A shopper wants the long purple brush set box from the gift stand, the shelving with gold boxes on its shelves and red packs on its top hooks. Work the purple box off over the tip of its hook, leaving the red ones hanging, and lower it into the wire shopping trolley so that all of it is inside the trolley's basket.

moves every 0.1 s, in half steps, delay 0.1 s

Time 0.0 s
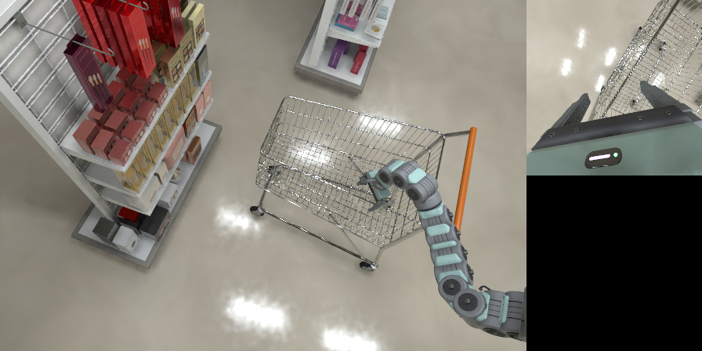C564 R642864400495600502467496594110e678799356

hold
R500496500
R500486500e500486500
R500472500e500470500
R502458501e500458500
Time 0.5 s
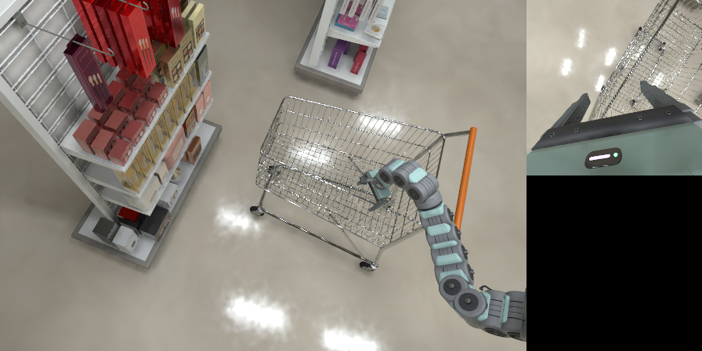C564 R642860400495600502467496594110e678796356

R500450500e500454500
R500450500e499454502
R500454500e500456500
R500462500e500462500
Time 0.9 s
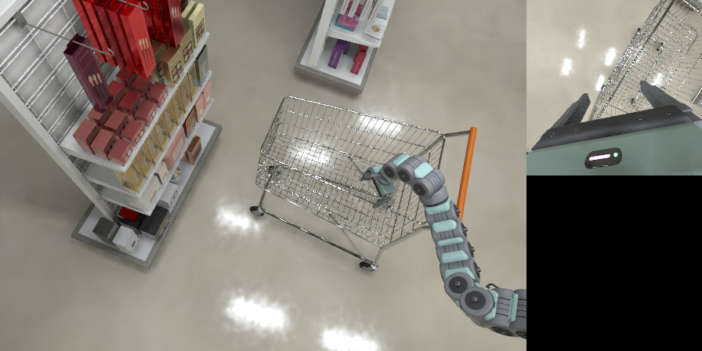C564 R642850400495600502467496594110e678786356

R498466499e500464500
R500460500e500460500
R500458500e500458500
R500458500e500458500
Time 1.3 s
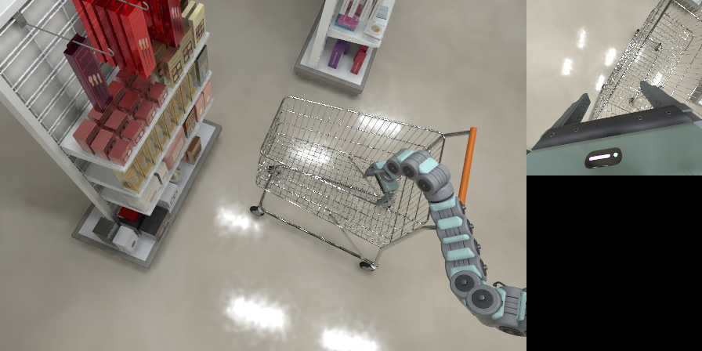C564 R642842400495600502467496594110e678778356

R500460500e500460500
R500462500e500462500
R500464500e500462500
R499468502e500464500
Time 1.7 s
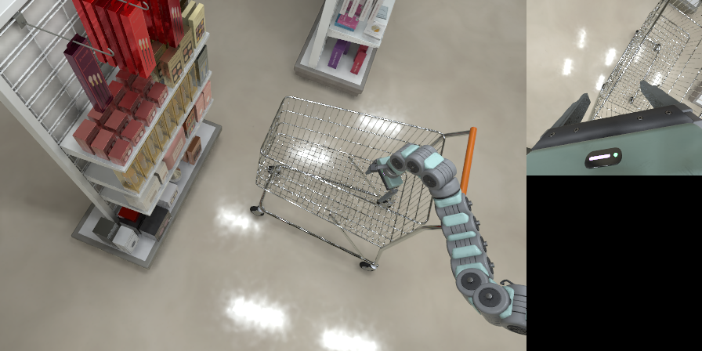C564 R642833400495600502467496594110e678770356

R500482500e497476500
hold
R501500498
hold
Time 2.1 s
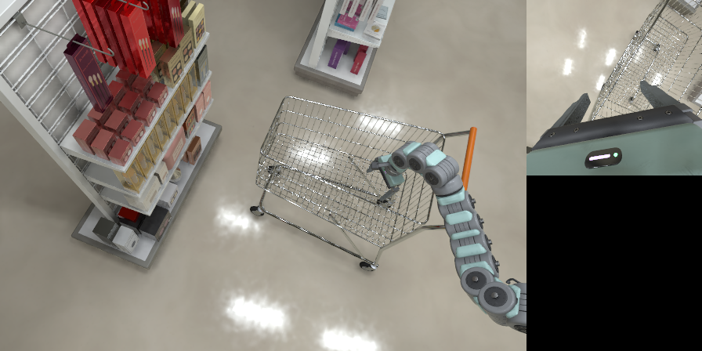C564 R642831400495600502467496594110e678767356

hold
hold
R499498502501498498500
R494496501504492498500
R486492502508484496500
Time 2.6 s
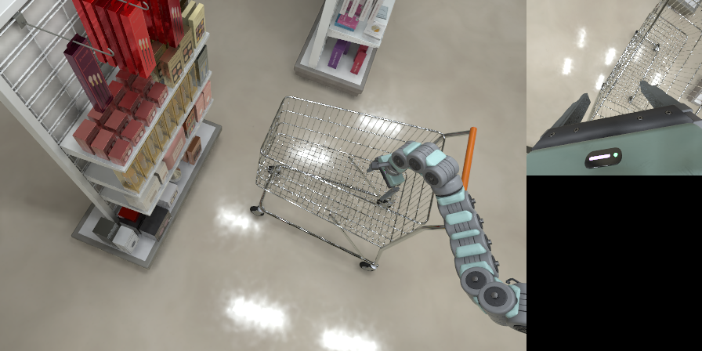C564 R641831400496600503465496594110e677767356

R476490505512478494500
R461484506518470493500
R452480504522462491500
R442474502526454489500
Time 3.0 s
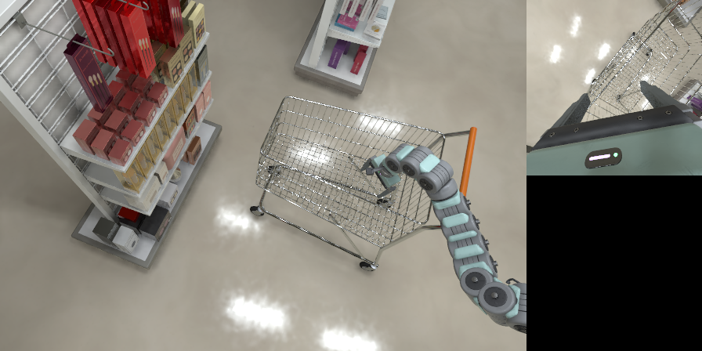C564 R634828401500599515445487583110e672767353

R431468499527448487500
R424462496530446487500
R419460492530448487500
R416454485531448488500
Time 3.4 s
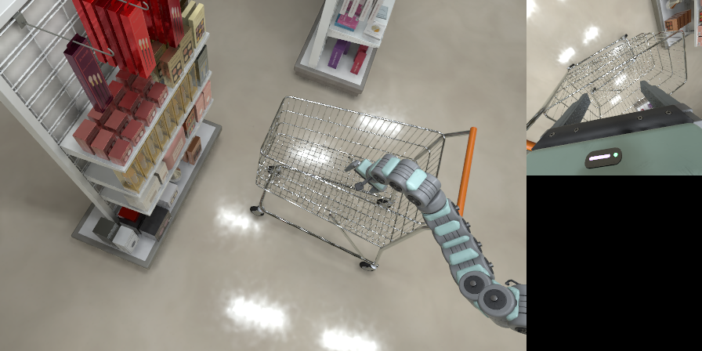C564 R619820400499594535417480552110e662768346

R415450480531448488500
R416446472531450488500
R409442468533450489500
R411438462533452489500e465508459
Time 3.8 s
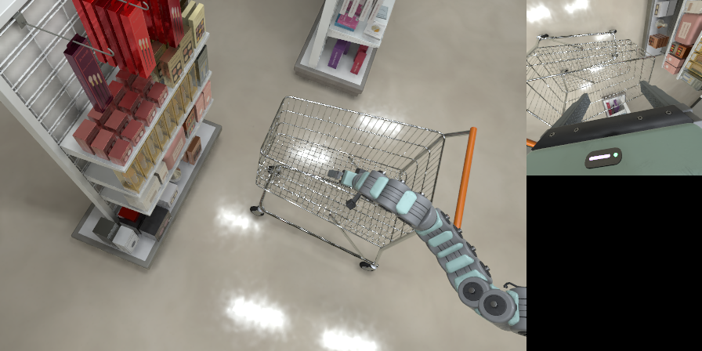C564 R598807394489582556402481508110e654768338

R415436454533452489500e471504459
R413432446533454492500
R417436441534456491500
R425436440532460494500
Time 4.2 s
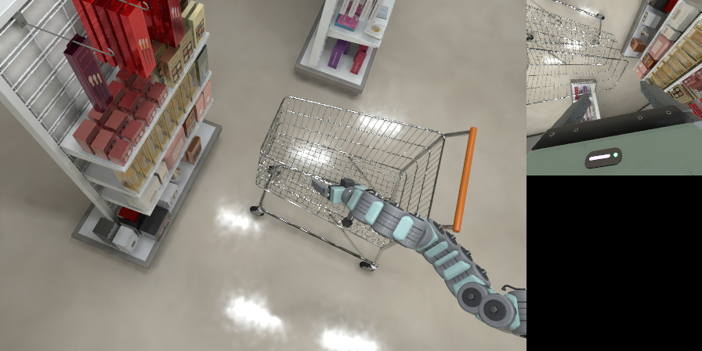C564 R582794384475570567404489476110e648768329

R440444443528466493500
R455456454522474494500
R464464461517480498500
R477474473513486500500
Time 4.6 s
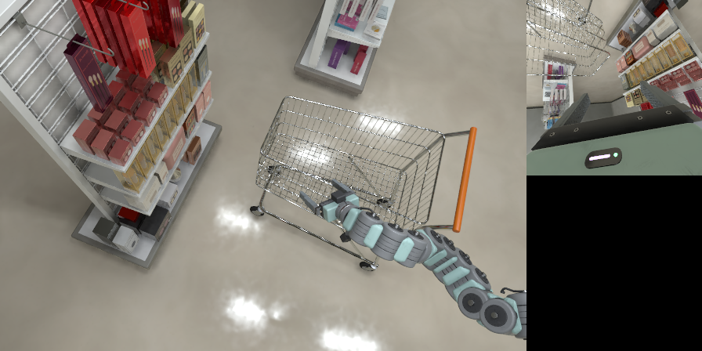C564 R572785373464560571410498456110e646767323

R485484484507492500500
R492492491503496500500
R497496498e486522489
hold
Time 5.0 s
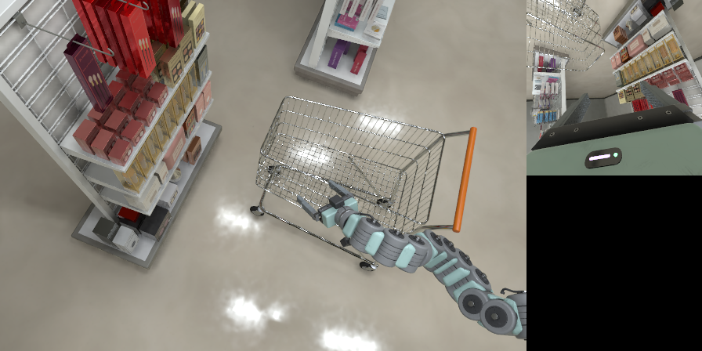C564 R570782371461558572412501452110e645768321

hold
hold
R502502501500500500500
hold
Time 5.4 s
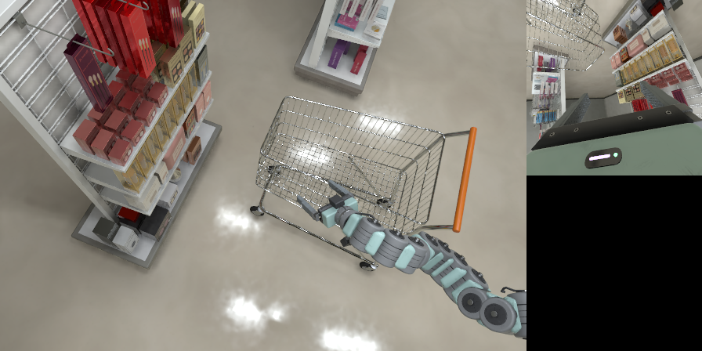C564 R570782371461557572412500452110e644770321

hold
B501501501
B504503502
B509505504
B514508507
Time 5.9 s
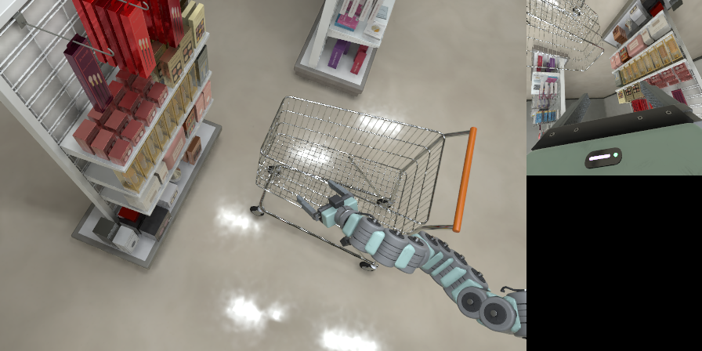C564 R569782372461557572412500452110e644770323

B519511510
B523514512
B527517514
B531519517
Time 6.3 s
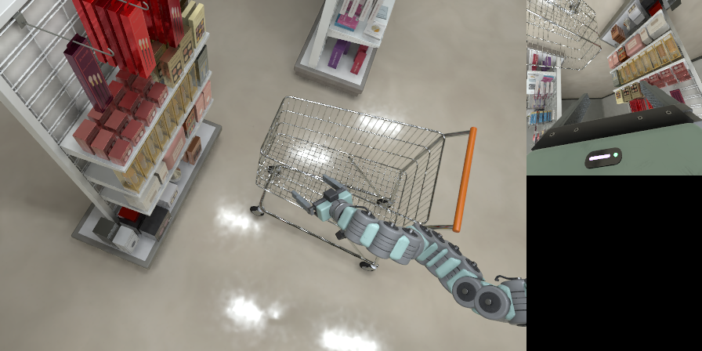C564 R564782378458557570414500449110e639770332

B536521519
B539524520
B543527522
B546529524
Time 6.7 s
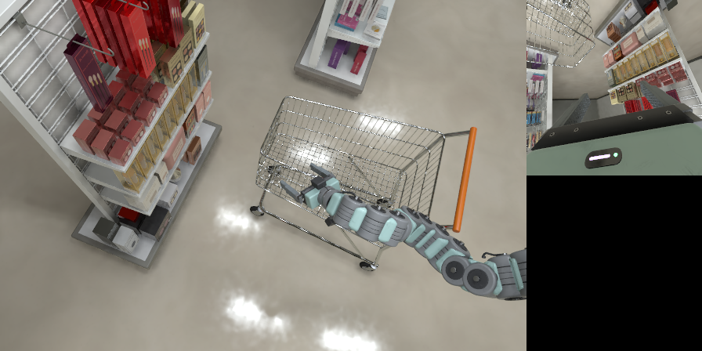C564 R553782388454557568417500444110e630770347

B549530526
B551532527
B554534529
B556535530
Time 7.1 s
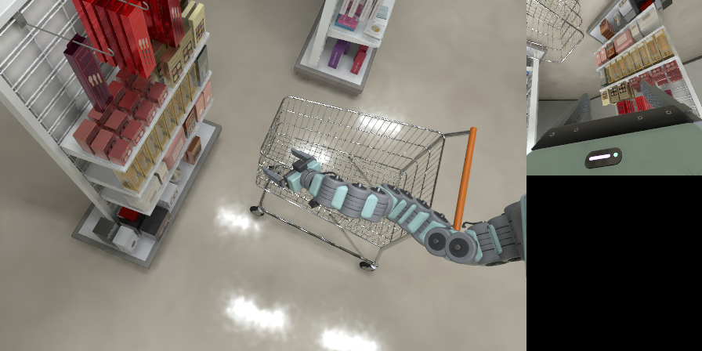C564 R536782401449557564422500437110e616770367

B558536531
B559537531
B560538532
B561539532
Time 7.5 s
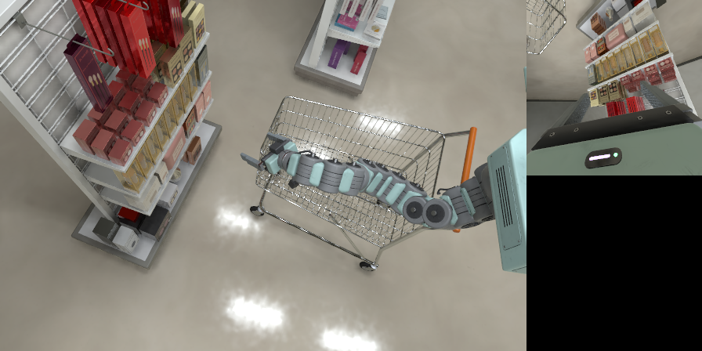C564 R516782414443557559428500430110e599770388

B562539533
B562539533
B562539533
B561539532
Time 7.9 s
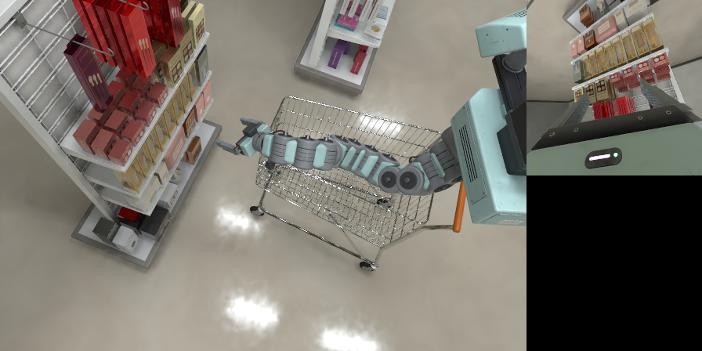C564 R494782426437557553436500423110e578770409

B560538531
B558537531
B557536530
B555534529
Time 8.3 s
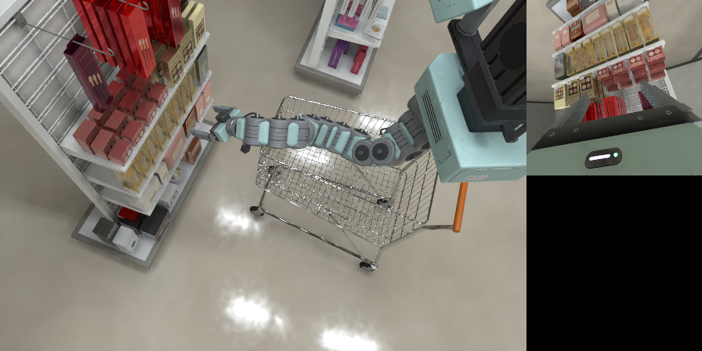C564 R470782435433557546443500418110e557770426

R500500500 B553533528
B550531527
B548529525
B544527523
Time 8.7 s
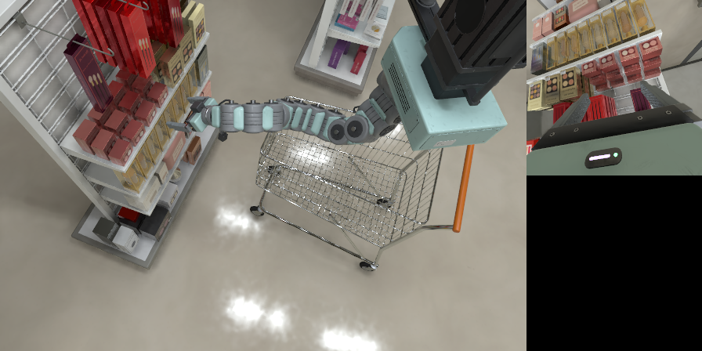C564 R450782442429557541451500413110e537770440

B541526522
B537523520
B534520517
B530518515
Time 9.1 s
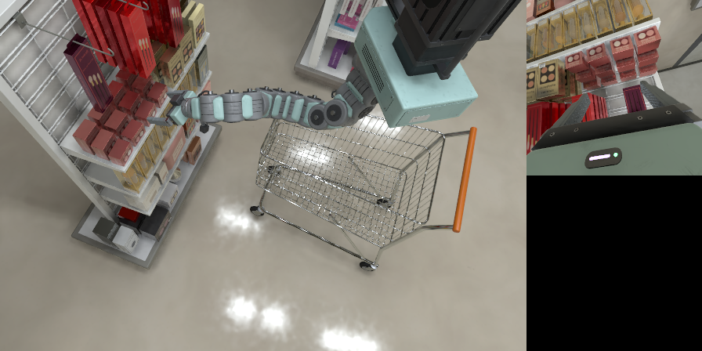C564 R432782446426557535457500410110e522770449

B525516513
B520513511
B516510509
B512507506
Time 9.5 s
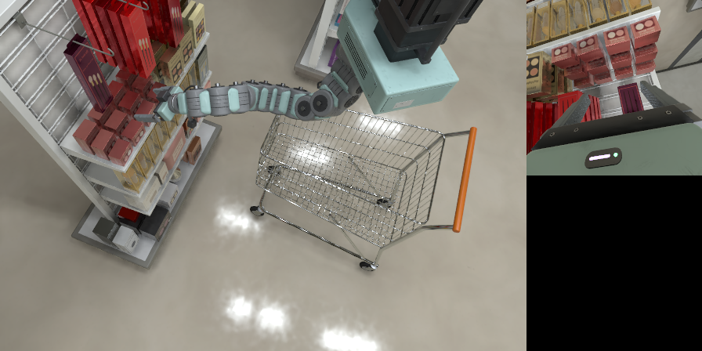C564 R423782447425557533460500408110e513770453

B507504504
hold
hold
hold
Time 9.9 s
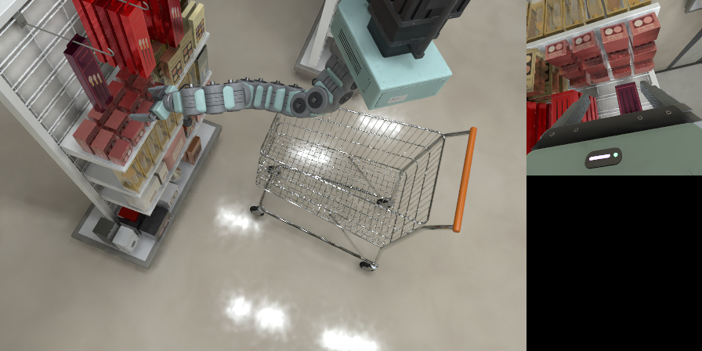C564 R422782447425558532461500408110e511770454

hold
hold
R492498501
R479496502500500497500
R459492505496498495500
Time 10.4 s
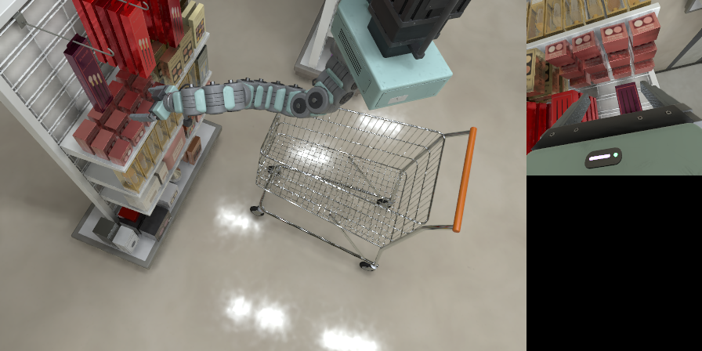C564 R420782447425558532461501408110e510769453

R442488507496498492500
R426484510496498492500e455470449
R417482508494498491500e445462437
R420482508496496492500e445452440
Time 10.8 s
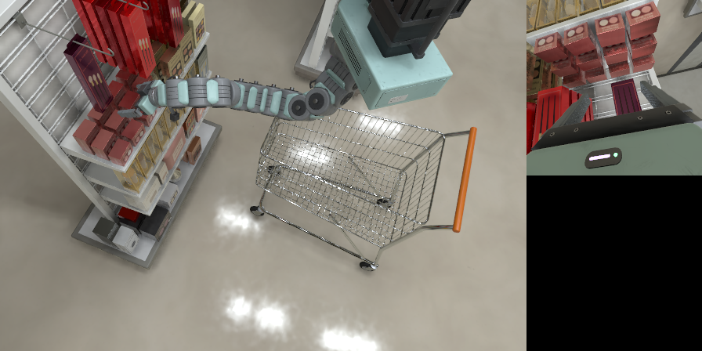C564 R407780449429563530462500408110e501762443

R432486507498496493500
R452488504499498494500
R470492503
hold
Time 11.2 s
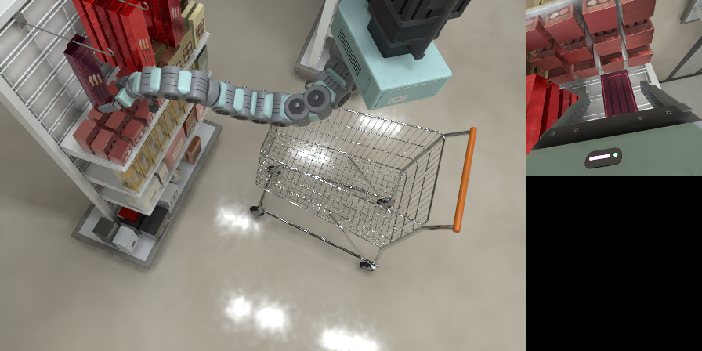C564 R394777451432568527463500407110e493752435

R497498500
hold
hold
hold
R493498502500500500495
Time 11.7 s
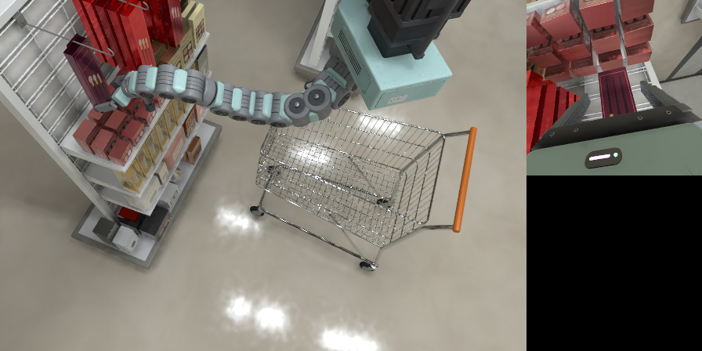C564 R394777451432568527463500407110e493752434

R488498503
R480498507498500499500
R473502513
R469500515500500497500
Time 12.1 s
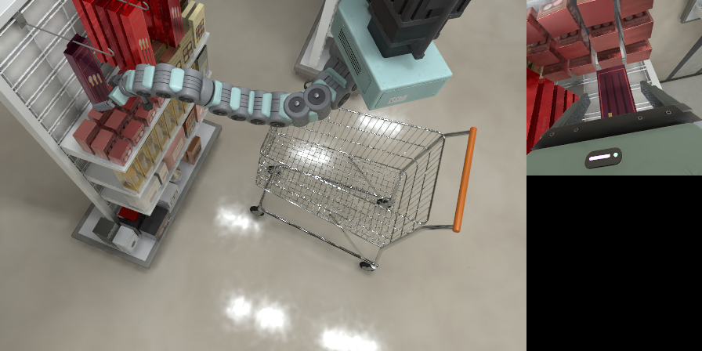C564 R391777452432568527463500407106e491748433

R470498510500498497495
R475498507
R485502506500500500495
hold
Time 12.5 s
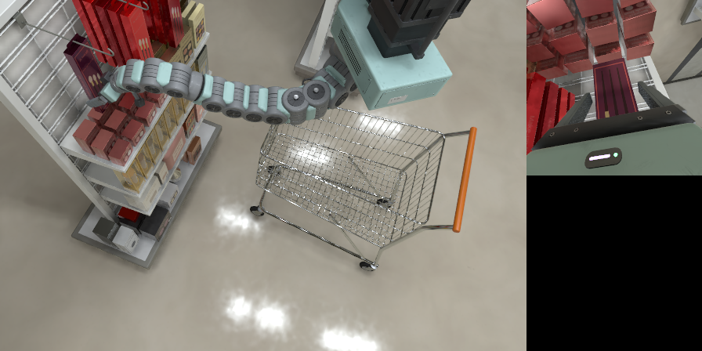C564 R385777454433570526464500407096e487742432

R498500499500500500496
hold
R500500500500500500495
hold
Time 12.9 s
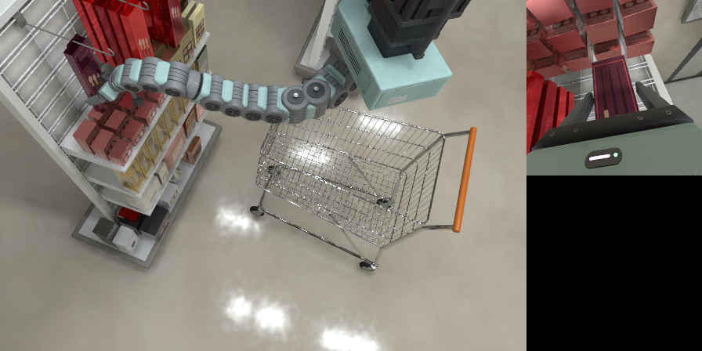C564 R384777454433569526464500407087e487741432

R500502500500500500495
hold
R500500500500500500495
hold
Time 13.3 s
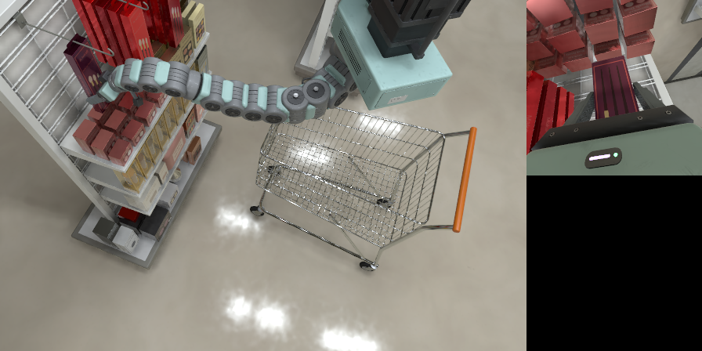C564 R384777454433569526464500407077e487742432

R500500500500500500495
hold
hold
R500500500500500500495
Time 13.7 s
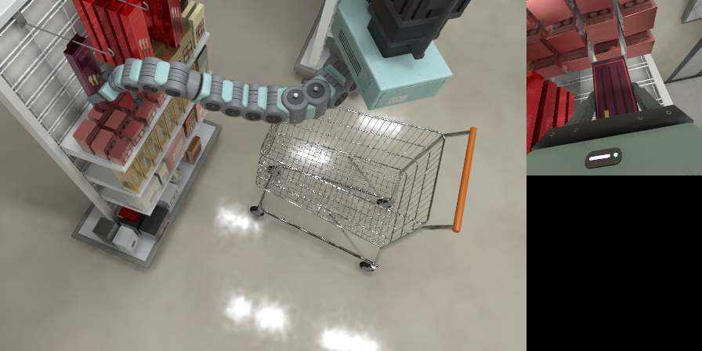C564 R384777454433569526464500407074e487742432

R500500500500500500495
R500500500500500500504
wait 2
R503500492496502499500
R508498483493504500500
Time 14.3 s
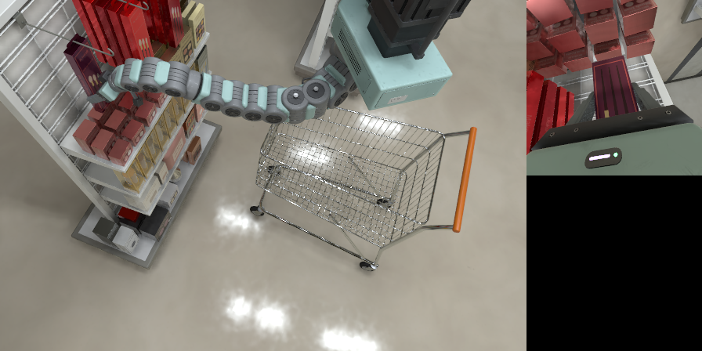C564 R385777454433570526463500407073e487741432

R514496468487508498500
R521494451480510497500e509476474
R529490434471514496500e510472473
R535488426468516493500e510470473
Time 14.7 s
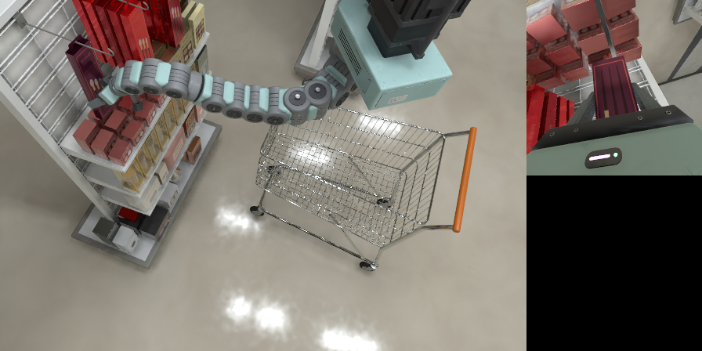C564 R389776444436574520456487411073e489738428

R534482423466516495500e514466468
R535478419466518495500e518462469
R534476421465518494500e512466474
R533472425466518492500e501480488
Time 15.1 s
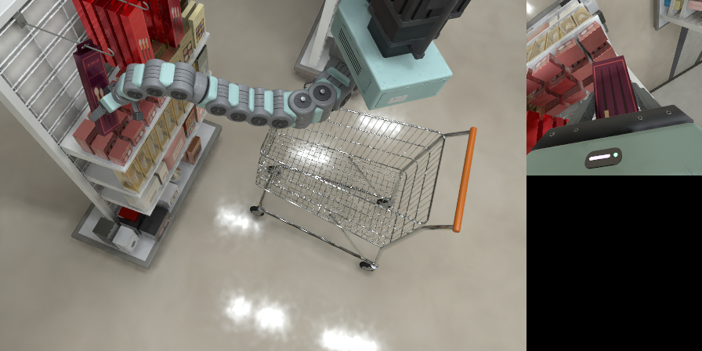C564 R397771425441581507444466425073e492732421

R530468425466516492500e503480490
R528468429466516495500e511472486
R525464429465516494500
R522458434466516495500
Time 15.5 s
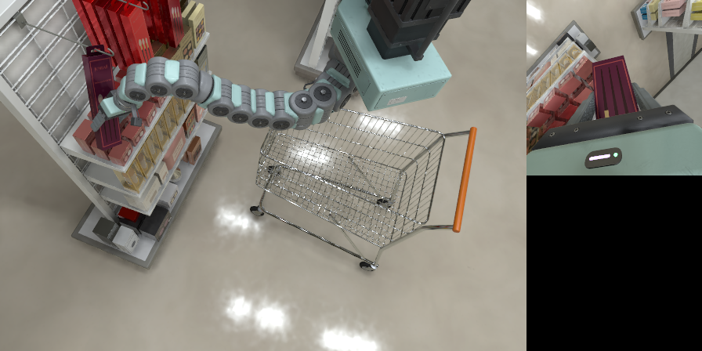C564 R403763410445583494434451443073e494726418

R519458437468516493500
R517456440468518493500
R510450446466518495500
R505446449465516497500
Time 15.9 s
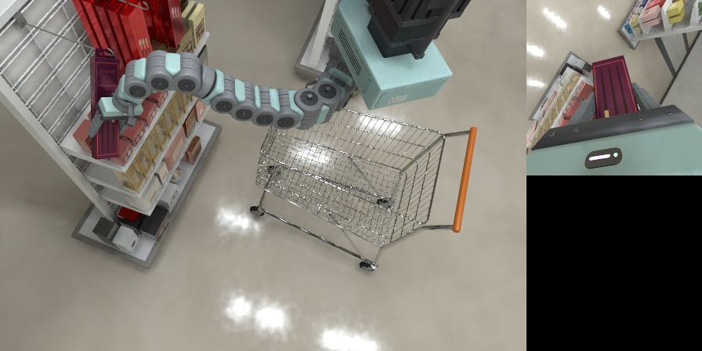C564 R406753398446582480426443465073e496716415

R498446459466516495500
R493444462465516494500
R487438468466516495500
R485436474466516495500
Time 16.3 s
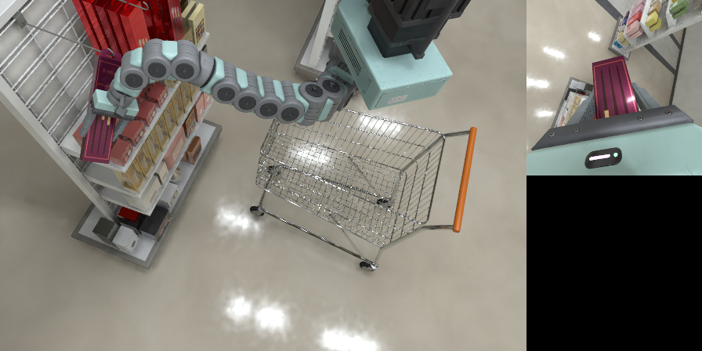C564 R404743391446578468421440486073e496704416

R483432480466516495500
R479432485466516495500
R476430489465516497500e440542560
R474432495468516496500e446536562
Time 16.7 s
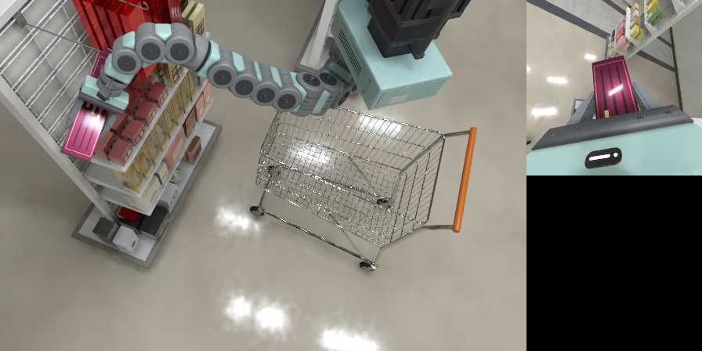C564 R400728388444571458419442510073e491699423

R478446496469512495500e460510560
R478448499472508497500e483476542
R479454505481506499500e492474534
R484466505487506498500e493478527
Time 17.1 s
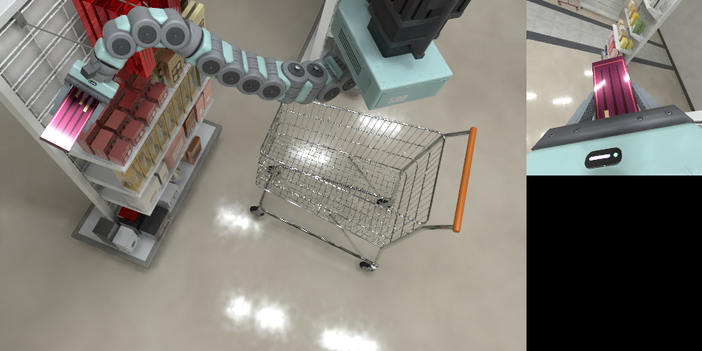C564 R395717387442564450419448527073e485697433

R489478504491504498500e495486521
R495476504e498482516
R499478502e499480514
R502476504e500482517
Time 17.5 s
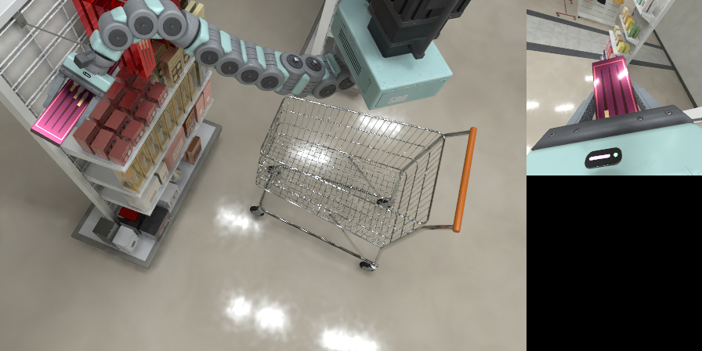C564 R394713388441562449419450531073e484693437

R508484503500500500500
R512486504
R518486496
R523488492
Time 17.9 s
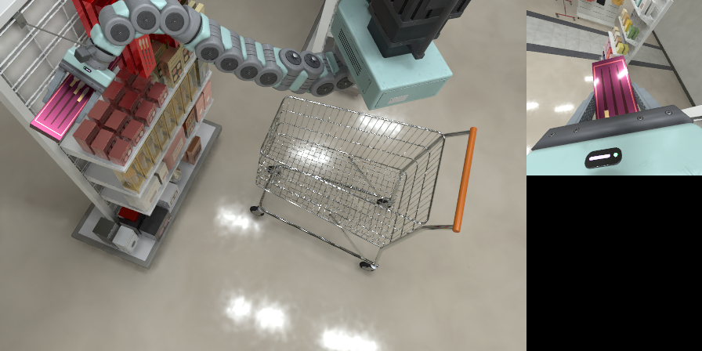C564 R396709389441562449420449531073e485693438

R525494486
R520496487
R512502491
hold
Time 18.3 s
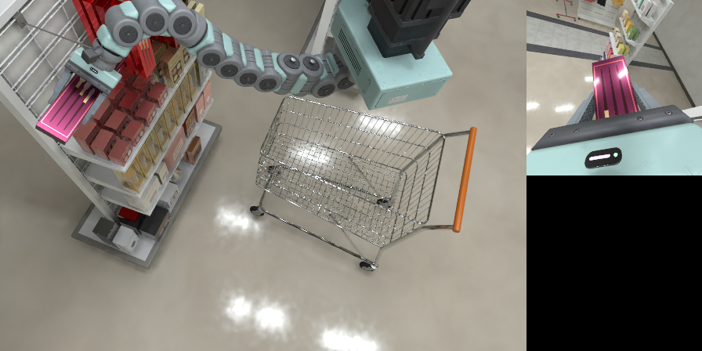C564 R400708386441562449419449531073e485696436

hold
hold
hold
B499498500
B495492500
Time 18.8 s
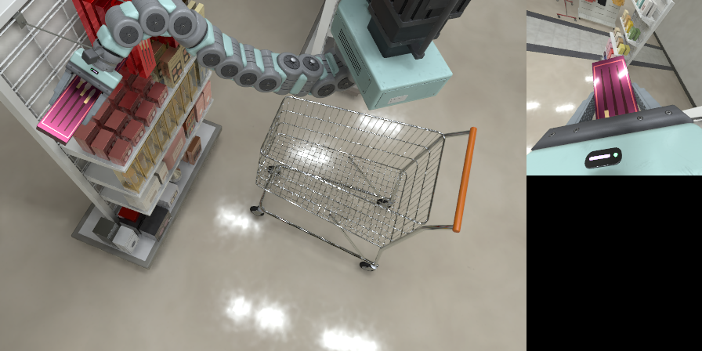C564 R400708386441562449419450531073e486696436

B489483500
B484473500
B480465501
B476458501
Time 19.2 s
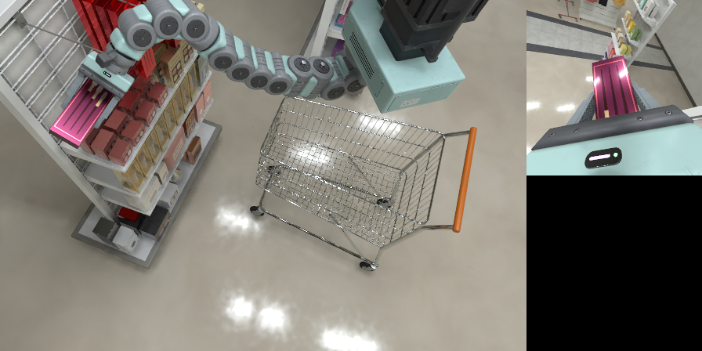C564 R413708383441562448419450531073e498696433

B472453500
B469448500
B467445501
B466443501
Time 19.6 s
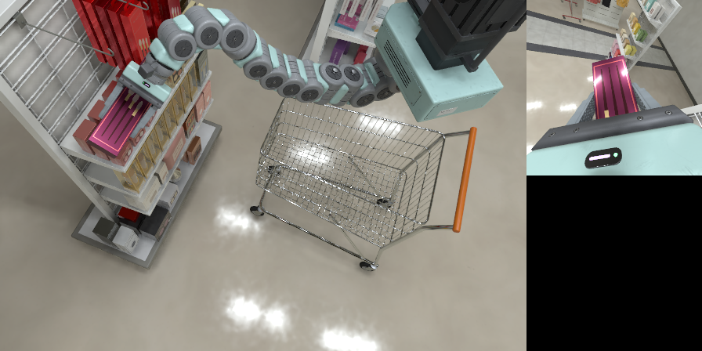C564 R438708377441562448419450531073e523696426

B466443501
B467445500
B469448500
B472452501
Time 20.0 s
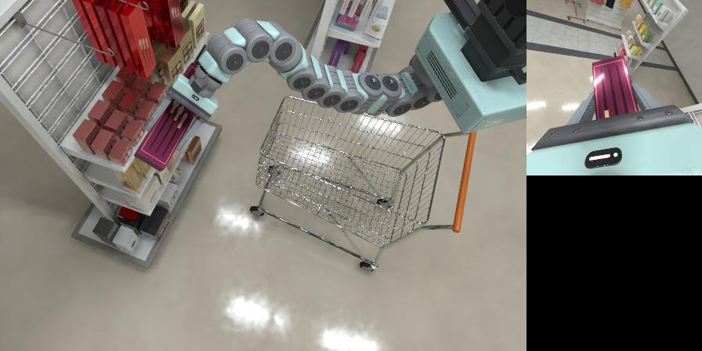C564 R466708370441562448419450531073e551696420

B475457501
B478463500
B482471500
B488480500
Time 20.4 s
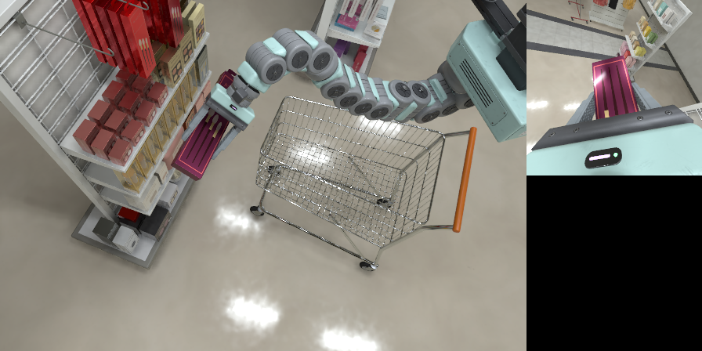C564 R486708364441562448419450531073e570696415

B494489500
hold
hold
R494512511500502500500 B500500500
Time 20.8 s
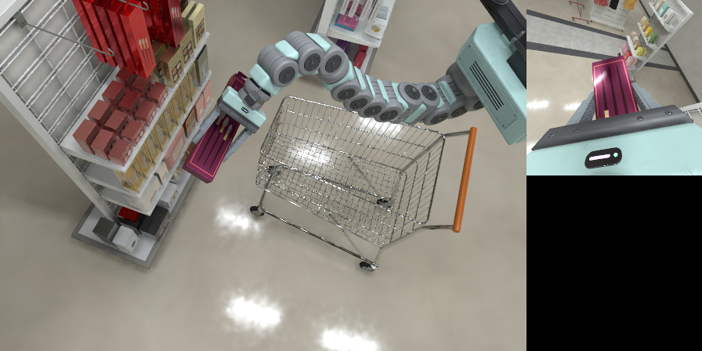C564 R488708364441562448419450531073e573696414

R490526520500504497500
R482536524498506499500
R477540525498506499500
R469560532497508498500
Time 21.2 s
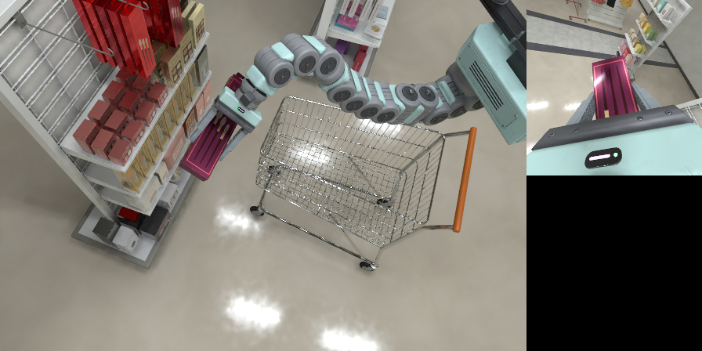C564 R485715369440563450420451534073e571702416

R461578543495512496500
R458596553495514496500
R460604560495516496500
R466612567495516496500
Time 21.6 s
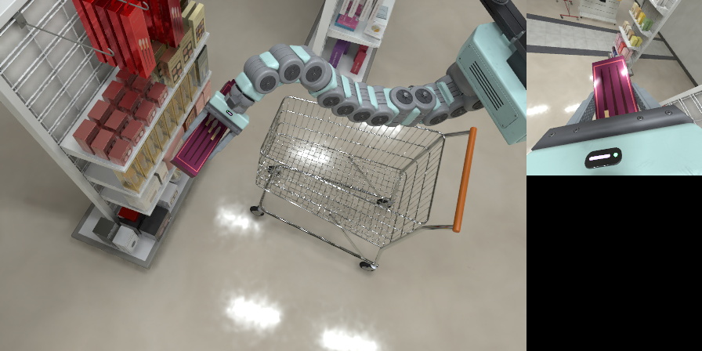C564 R476734379438563454422455543073e568718422

R469610572492516497500
R477614575494518495500
R485612574494518495500
R494612575492518497500
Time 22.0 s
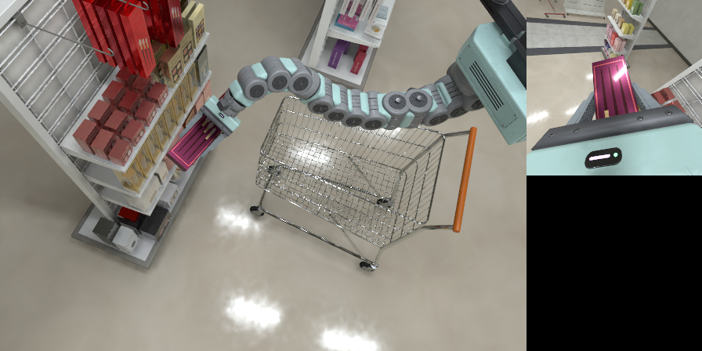C564 R472758394434563458427459554073e568738431

R499610582494518498500
R510610580492516497500
R518610580492518497500
R526608579492518497500
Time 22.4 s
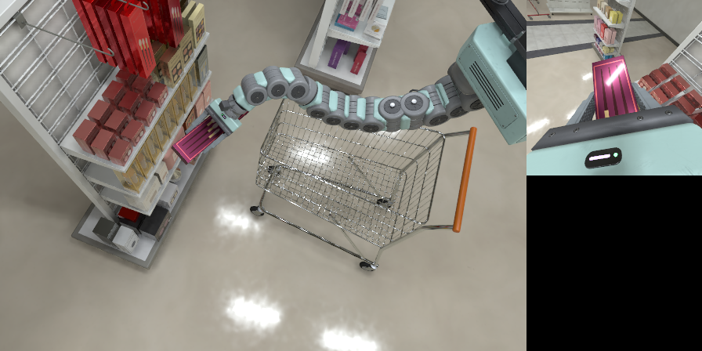C564 R473781412431562464434464566073e574760442

R533606577492518497500
R539602579492518497500
R546604579492520494500e562584554
R554598578492520497500e572580554
